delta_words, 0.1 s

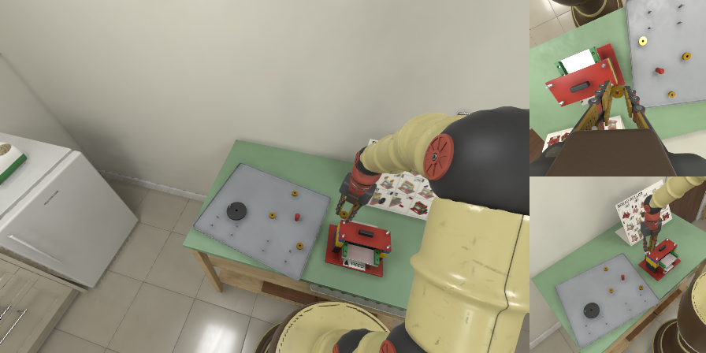R 283 758 430, -1 100 0, -84 0 54, 25. Base. Camera 974, 0 79 62, 100 0 0

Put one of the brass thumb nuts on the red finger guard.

R right 15 down 3 near 1 ccw 7 close 23 B500500500
